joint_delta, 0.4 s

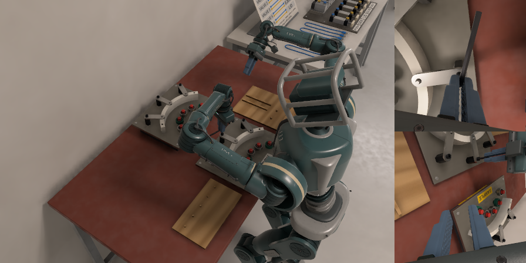R joints 111 69 -102 86 -40 84 18, 462 -297 207, 0 71 -71, 1 71 71, 24. L joints 105 9 -102 92 -75 80 -30, 420 -30 91, 0 0 -100, 94 -34 0, 5. Torso joints 382. Base. Camera -159 873 1239, 42 -53 -74, -80 -59 -3

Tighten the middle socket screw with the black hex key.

L490501508499490505392495 B500500500
